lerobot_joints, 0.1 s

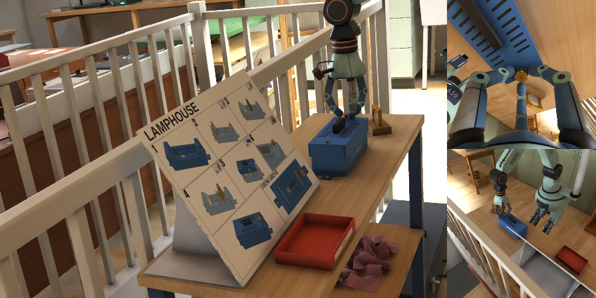R joints -1 19 100 0 51 58, 470 8 96, -1 1 -100, 53 -85 -1, 29, tips 0 -22 146, 20 11 146, -19 11 146. Torso joints 188. Base. Camera 12 1350 521, 50 -80 -33, -87 -48 -13
{"j1.pos": -0.7, "j2.pos": 19.2, "j3.pos": 99.9, "j4.pos": 0.2, "j5.pos": 50.6, "j6.pos": 58.5, "grip.pos": 20, "thumb_x.pos": 0.0, "thumb_y.pos": -22.4, "thumb_z.pos": 146.5, "index_x.pos": 19.6, "index_y.pos": 11.1, "index_z.pos": 146.0, "middle_x.pos": -19.1, "middle_y.pos": 11.1, "middle_z.pos": 146.2, "t1.pos": 188.2, "forward.pos": 0.0, "left.pos": 0.0, "turn_left.pos": 0.0}

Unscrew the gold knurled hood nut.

{"j1.pos": -0.8, "j2.pos": 19.2, "j3.pos": 100.0, "j4.pos": 0.0, "j5.pos": 50.5, "j6.pos": 87.8, "grip.pos": 20, "thumb_x.pos": 0.0, "thumb_y.pos": -22.5, "thumb_z.pos": 146.5, "index_x.pos": 18.9, "index_y.pos": 11.2, "index_z.pos": 145.9, "middle_x.pos": -19.2, "middle_y.pos": 11.2, "middle_z.pos": 146.2, "t1.pos": 188.2, "forward.pos": 0.0, "left.pos": 0.0, "turn_left.pos": 0.0}
